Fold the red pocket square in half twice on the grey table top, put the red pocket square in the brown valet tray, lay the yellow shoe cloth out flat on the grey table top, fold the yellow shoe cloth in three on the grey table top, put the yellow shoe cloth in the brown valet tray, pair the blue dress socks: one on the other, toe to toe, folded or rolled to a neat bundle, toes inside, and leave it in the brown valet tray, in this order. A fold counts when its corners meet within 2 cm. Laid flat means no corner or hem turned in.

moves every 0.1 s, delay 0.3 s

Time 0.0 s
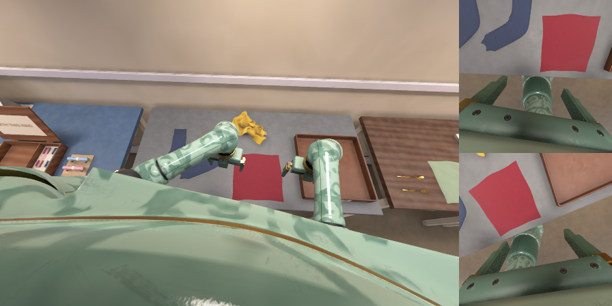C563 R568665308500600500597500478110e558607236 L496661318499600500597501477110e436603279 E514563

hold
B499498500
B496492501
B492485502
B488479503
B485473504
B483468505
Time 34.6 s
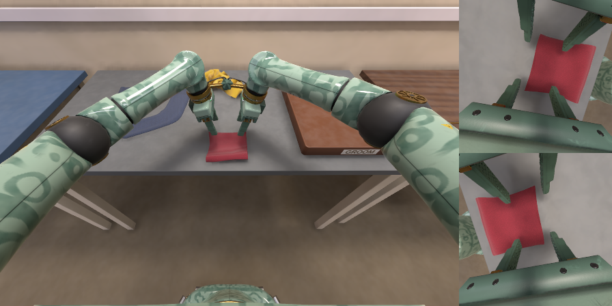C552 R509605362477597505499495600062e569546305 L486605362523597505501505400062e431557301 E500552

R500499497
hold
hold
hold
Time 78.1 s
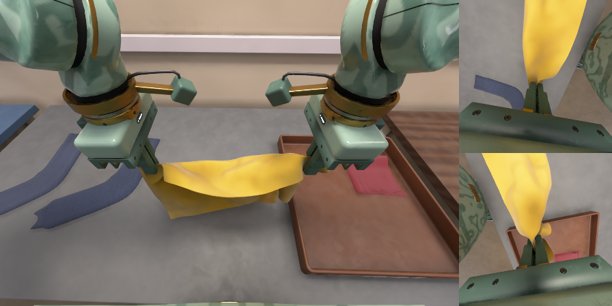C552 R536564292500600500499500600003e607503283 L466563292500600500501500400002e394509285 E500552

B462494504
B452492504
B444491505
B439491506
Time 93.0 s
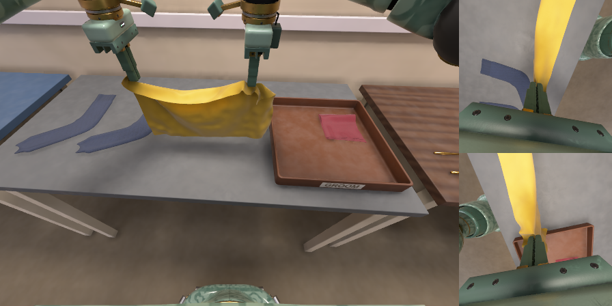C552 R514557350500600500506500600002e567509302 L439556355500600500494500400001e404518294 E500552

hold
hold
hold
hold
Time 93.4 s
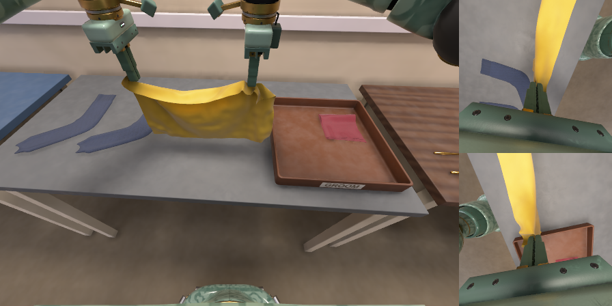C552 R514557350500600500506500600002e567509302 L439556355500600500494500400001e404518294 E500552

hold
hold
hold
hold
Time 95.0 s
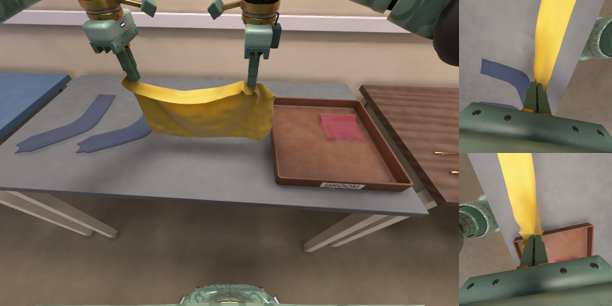C552 R514557350500600500506500600002e567509302 L439556355500600500494500400001e404518294 E500552

hold
hold
hold
hold
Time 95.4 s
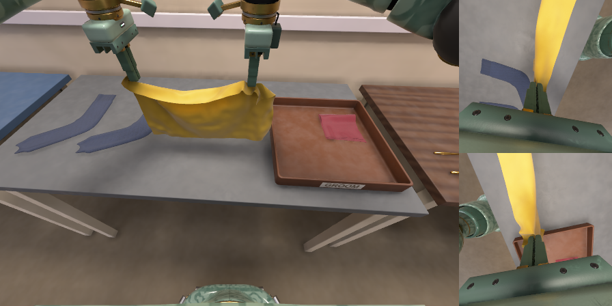C552 R514557350500600500506500600002e567509302 L439556355500600500494500400001e404518294 E500552

hold
hold
hold
R500515486 L498514486
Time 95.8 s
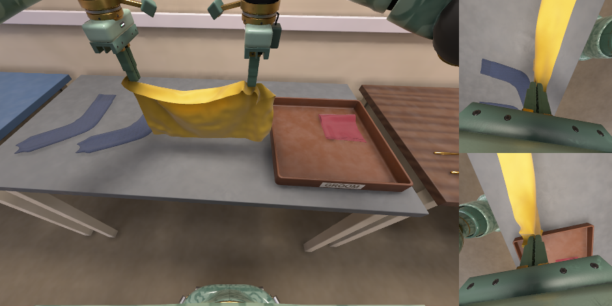C552 R514557350500600500506500600002e567509302 L439556355500600500494500400001e404518294 E500552

R500530472 L496529472
R499535465500501500500 L495536465
R499534464 L496535464
R499534464 L497534463
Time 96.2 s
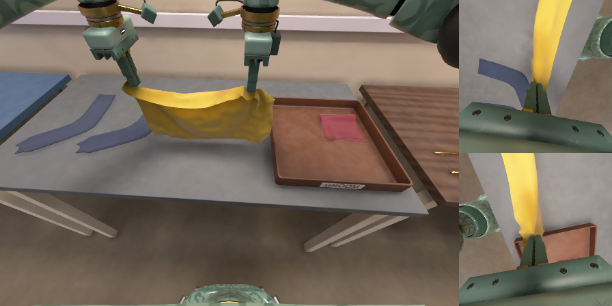C552 R514561346500600500506500600002e569510302 L439561351500600500494500400001e401519293 E500552

R498533463 L497534463
R497532463 L497534463
R497533463 L497534462
R498533463 L497533462
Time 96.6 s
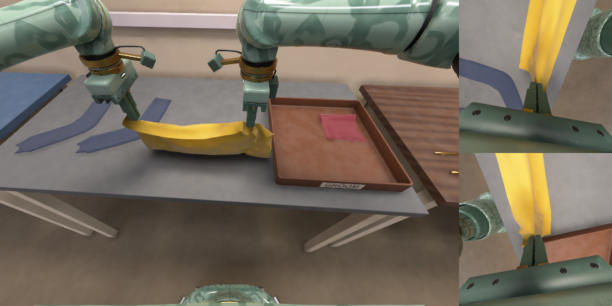C552 R513576331500600501506499600002e579515302 L437576336500600501494501400001e389527285 E500552

R498533464 L498533463
R498532464 L498533464
R497533463 L497533463
R497533463 L497533463
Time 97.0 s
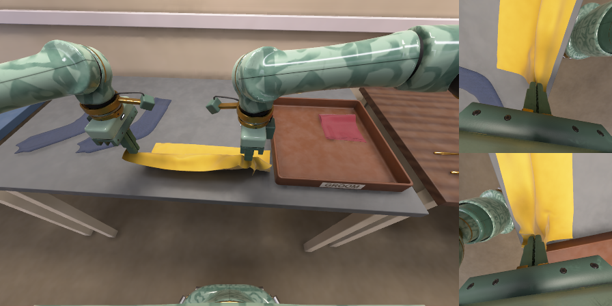C552 R512591316500600500506500600002e582521302 L436590320500600501494501400001e380534277 E500552

R497533464 L498533463
R498532464 L498533464
R498530466500500500520 L498530466500500500521
R498518477 L498518477
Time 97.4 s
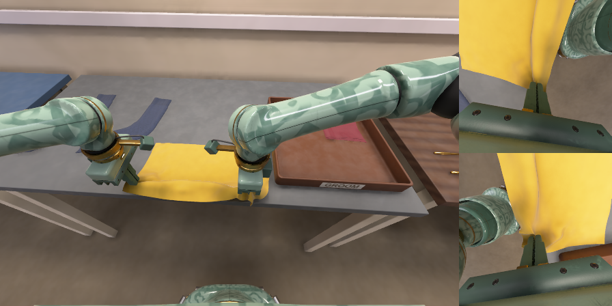C552 R511605300500600500506500600002e581528303 L435605305500600500494500400001e375541268 E500552

R499505490500500500522 L499505490500500500531
R501499497 L500499497
R501496501 L500496501
R503483515 L501483515
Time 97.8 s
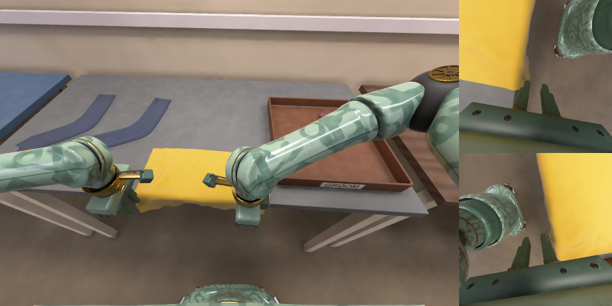C552 R510615289500600500506500600037e577536305 L435615293500600501494501400037e372546262 E500552

R507472532500500500495 L502472532500500500494
R513477544 L504476545e513488525
R518488549500500500496 L504487551500500500496
R520494552 L504494553
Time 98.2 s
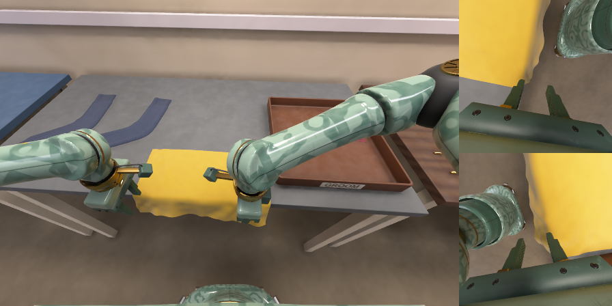C552 R511611293500600500506500600043e578534304 L435610298500600501494501400044e372545263 E500552

R521495552500500500495 L504495553500500500496
R520495551 L503495553
R519496547 L503495550
R513498530 L502497531
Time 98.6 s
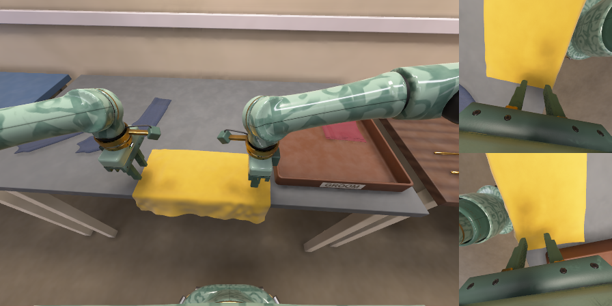C552 R519605314500600500506500600030e586530302 L436605319500600500494500400030e378542273 E500552

hold
R500499500
hold
L500500500
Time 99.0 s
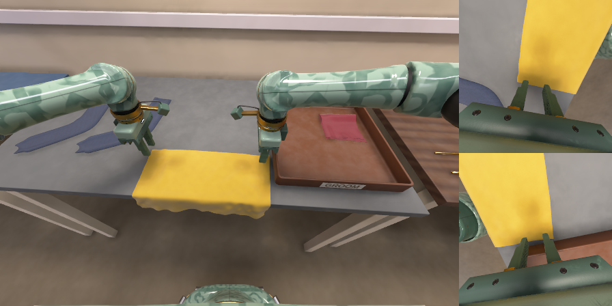C552 R525604330500600499506501600030e589532300 L437603335500600499494499400030e387542283 E500552

hold
L500500500
R499499500 L500500501
R499500500
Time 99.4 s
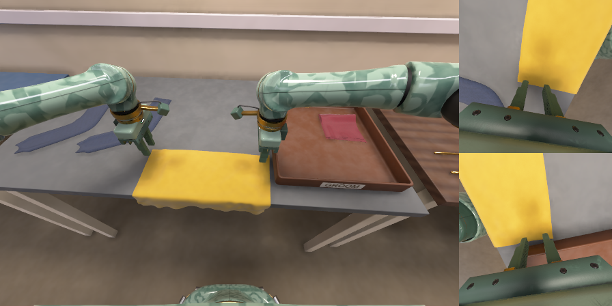C552 R525604330500600500506500600030e589532301 L437603335500600500494500400030e387542283 E500552

L500500500
hold
hold
hold
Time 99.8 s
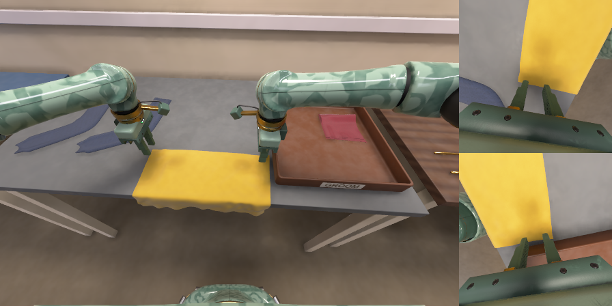C552 R525604330500600500506500600030e589532301 L437604336500600500494500400030e388542284 E500552

hold
hold
hold
R500502499 L501502499
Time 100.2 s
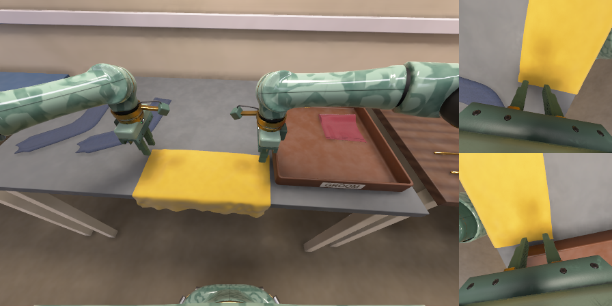C552 R525604330500600500506500600030e589532301 L437604336500600500494500400030e388542284 E500552

R495518497 L507518497500501500500
R491534495 L512534495
R492535496 L510535496
R496525500 L505525500
R499512512 L502512511
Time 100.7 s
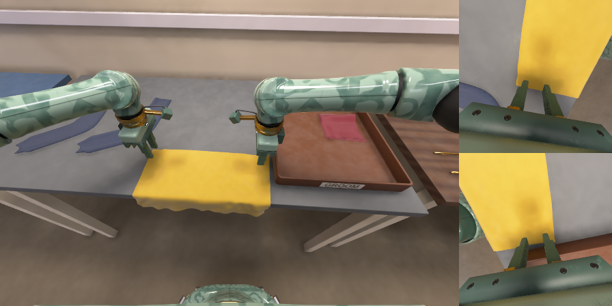C552 R523609330500600500506500600030e588534302 L439609335500600500493500400030e388544284 E500552

R500503525 L500503524
R500502532 L500502532
R501502534 L500502534
R502502533 L500502533
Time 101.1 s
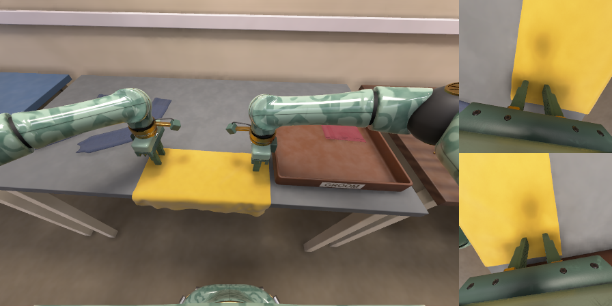C552 R522618333500600500506500600030e584541303 L441618338500600500493500400030e392550286 E500552

R501502533 L500501533
R501502533500500500500 L500501533501500500500
R501503533 L500501533
R501503533 L500501534
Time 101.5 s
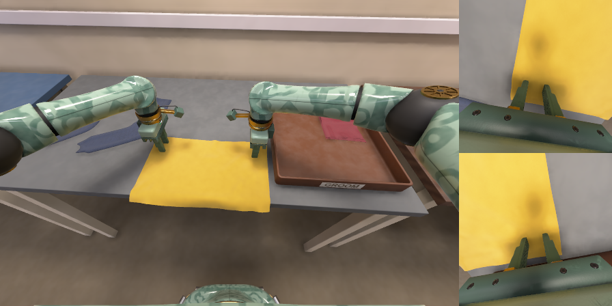C552 R522618347500600500506500600030e578543304 L441618352500600499493499400030e400551292 E500552

R501503531 L500501532
R500503519 L500501520
R500503507
hold
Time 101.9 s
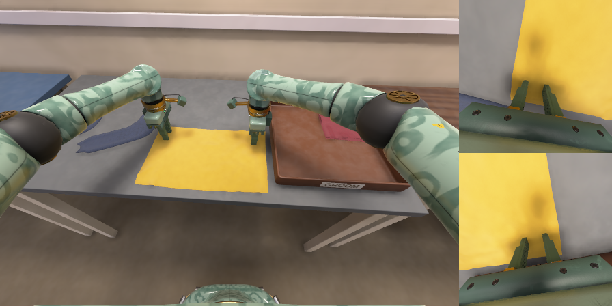C552 R522618361500600500506500600029e567546305 L441618366501600500493500400030e414552299 E500552

hold
R502481498 L499480499500499501500
R504462495500498500504e520475502 L499460494500498500504e480478498
R512459482500494500500e537471499 L499458480500495500500e465476491
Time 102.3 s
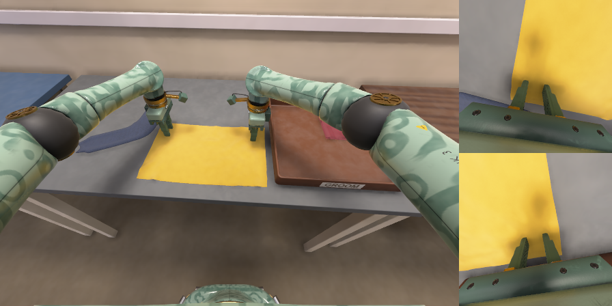C552 R522618364500600500506500600030e561547305 L441618369500600500493500400030e421551301 E500552

R521469467500491500504e551477494 L498470463500491500508
R526477460499489500500e555482489 L498479456499489500500
R528480458499488500504e552484485 L498481454499488499503
R528482457499488500500 L498482453499488499500
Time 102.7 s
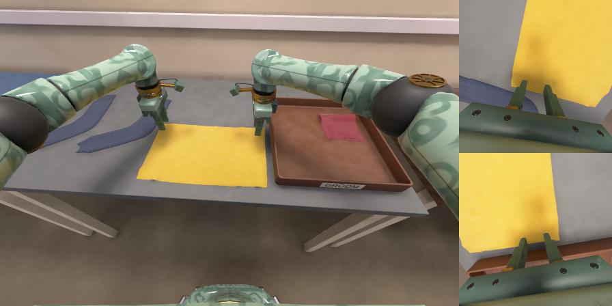C552 R525605359500600501501499600037e570540305 L440605364500600501499501400038e413545299 E500552

R528482457499489500503 L497481452499488500504
R528481457499489500500 L497482453498488500500
R528482458499488500504 L498482454498488500504
R527482458499488500500 L498482453498489500500
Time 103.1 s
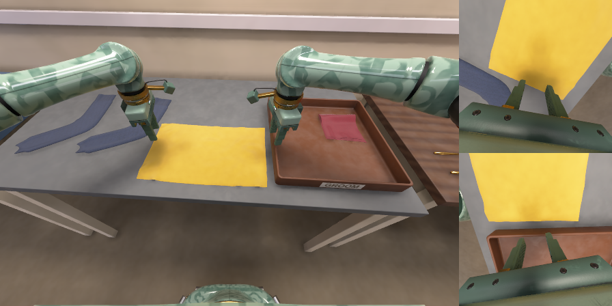C552 R537597341500600501484499599044e593533299 L440597345500600502516502401045e395539290 E500552

R527482457499488499504 L498482453499489500503
R527482457499488499500 L497483453499488500500
R528482457499488500504 L497482453498488500504
R528482457499488500500 L498482453498488500500
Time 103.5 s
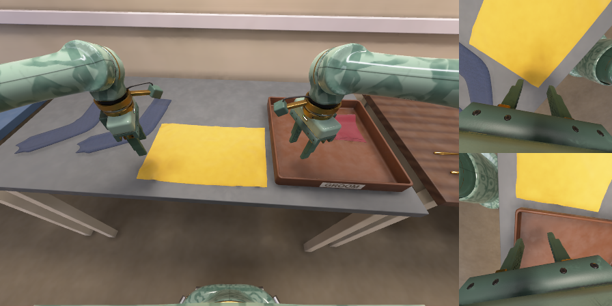C552 R549590324499600501467499595053e610529289 L439590325500600501533501405052e384533281 E500552

R526483460498489499500 L498484456499489500500
R516489474499493499500 L498490472499493500500
R505496490499497499500 L499496489
hold
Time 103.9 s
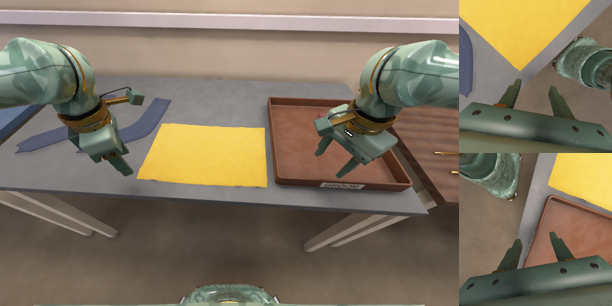C552 R560583306499600501452499587056e624526274 L438582306500600501549501413056e376528271 E500552

hold
hold
hold
R501499499 L500499499
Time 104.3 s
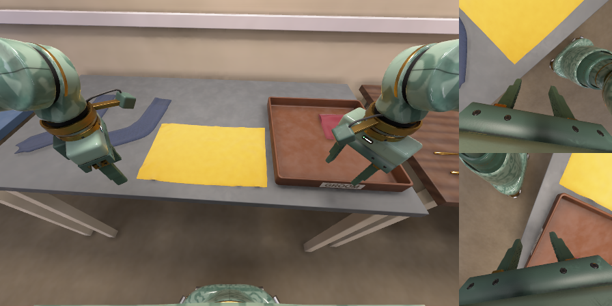C552 R563581302500600500448500585056e628526269 L438581302500600500552500415056e374526268 E500552

R501499499 L500499499
hold
hold
hold
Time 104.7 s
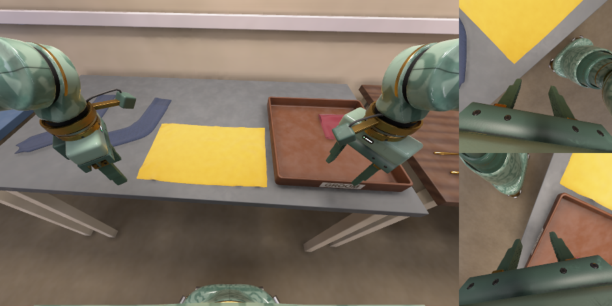C552 R563581302500600500448500585056e628526269 L438580301500600500552500415056e374526268 E500552

hold
B502503500
B506509500
B510515499
L498501500 B514521499
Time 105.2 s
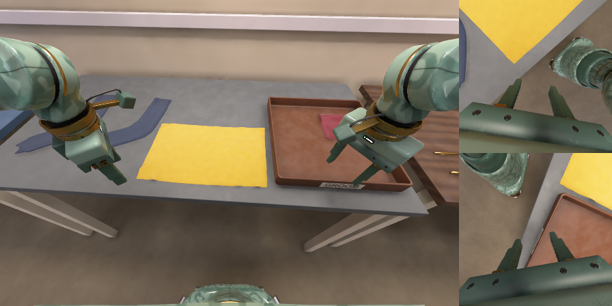C552 R563581302500600500448500585056e628525269 L438580301500600500552500415056e374526268 E500552

B518527499
B521531499
B523534499
B525537499
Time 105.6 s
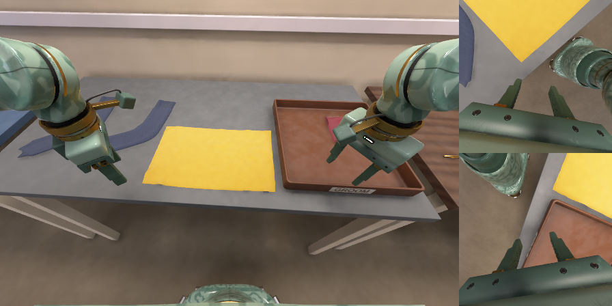C552 R563581302500600500448500585056e629526268 L438580301500600500552500415056e375526267 E500552

B526539498
B526539498
B526539499
B524537499
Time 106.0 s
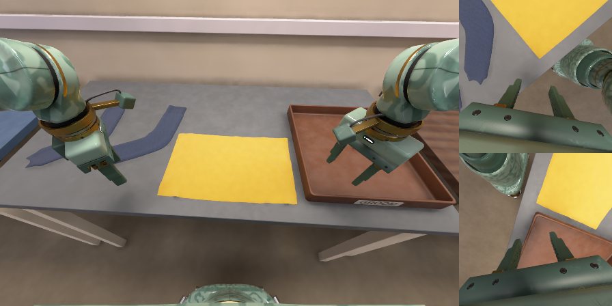C552 R563581302500600500448500585056e630526267 L438580301500600500552500415056e376526266 E500552

B522533499
B520529499
B517525499
B513519499
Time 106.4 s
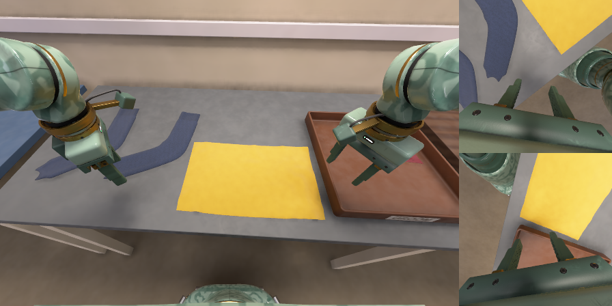C552 R563581302500600500448500585056e630525267 L438580301500600500552500415056e376526266 E500552

L500499499 B508513499
B504507500
hold
hold
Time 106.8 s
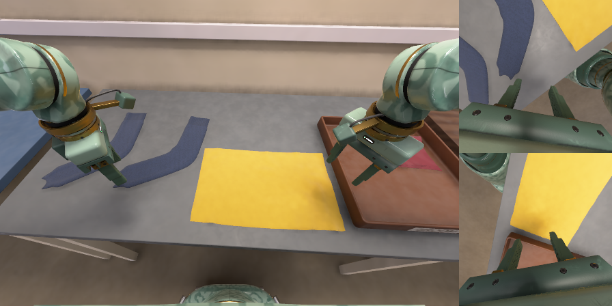C552 R563581302501600500448500585056e629525268 L438580301500600500552500415056e375526267 E500552

R497505508500494500500 L523504496500494500500
R492509516500488500500 L544510491500488500500
R491512521500486500500 L554512490500486500500
R492512521500486500500 L555511490500486500500
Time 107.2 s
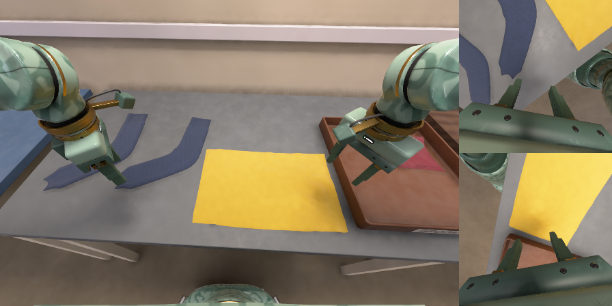C552 R563581302500600500447500585056e628526269 L439580301500600500553500415056e374526268 E500552

R491511519500486501500 L554511489500486499500
R491511519501486501500 L554511490500485499500
R491511520501486500500 L555512490500485499500
R491511520501486500500 L555512490500486499500
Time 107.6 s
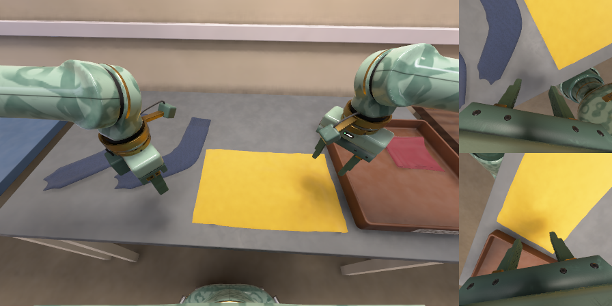C552 R559586311501600499431501572056e623528275 L462585297499600500569501428056e389523284 E500552

R491512520500486500500 L554512489500486499500
R491511520500485500500 L554511489500485499500e557504517
R492511520501485501500 L555511490500485499500
R492511520501486501500 L555511490500486499500
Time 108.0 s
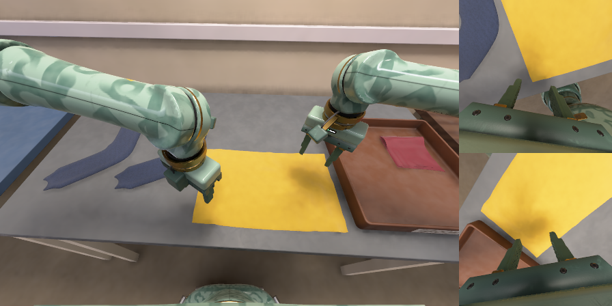C552 R556591319501600500417501556056e618532282 L485591293499600500583501444056e412521298 E500552

R491511520501486500500 L555511490501486499500
R491511520501486500500 L555511490501486499500
R491512519501486500500 L555511490500486499500
R491511520501486501500 L555512490500485499500e552511490
